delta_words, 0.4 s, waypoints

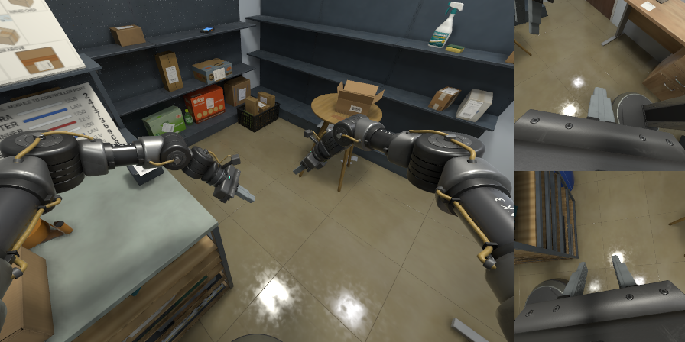R 177 584 604, -39 87 31, 63 0 78, 46. L -21 541 413, 73 68 -10, -14 0 -99, 0. Base. Head 0 45. Camera 698, 0 71 71, 100 0 0

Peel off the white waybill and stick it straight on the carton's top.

R right 0 L left 45 up 21 away 65 tipaway 21 ccw 6 tipright 9 open 15 B500500500
